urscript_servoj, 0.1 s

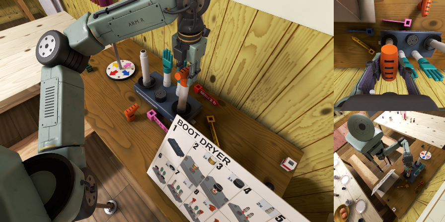R joints -59 111 65 98 -111 -106 133, 696 42 275, 11 0 -99, -1 100 0, 38. Torso joints 600. Base. Camera 356 -188 647, 41 39 -82, 70 -71 2
servoj([-1.0296, 1.9331, 1.1335, 1.7049, -1.9298, -1.8509, 2.3242])
rq_move(174)
set_torso([0.600])
set_base([0.000, 0.000, 0.0000])

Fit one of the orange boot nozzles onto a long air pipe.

servoj([-1.0334, 1.9115, 1.1509, 1.7299, -1.9161, -1.8350, 2.3165])
rq_move(197)
set_base([0.000, 0.000, 0.0002])
